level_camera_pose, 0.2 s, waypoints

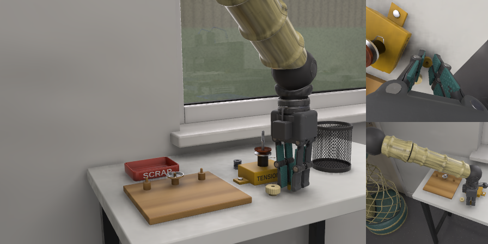R 225 265 743, 1 100 0, 62 -1 -78, 20. Base. Camera 1222, -1 18 98, 100 4 0
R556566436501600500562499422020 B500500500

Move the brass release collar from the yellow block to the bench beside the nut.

R556567436501600500562499422017
